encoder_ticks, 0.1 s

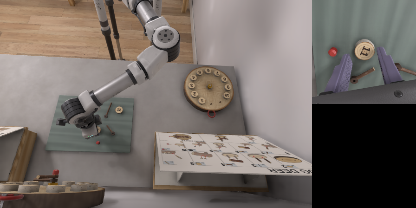R joints -30 93 99 90 87 81 13, 776 -143 827, -1 0 -100, -96 -29 1, 41. Torso joints 612. Base. Camera 970 70 1558, -38 7 -92, 5 100 5
1710,3103,3173,3077,3038,2973,2193,41,612,0,0,2048

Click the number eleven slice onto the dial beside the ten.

1713,3088,3188,3074,3052,2957,2191,41,612,0,0,2048
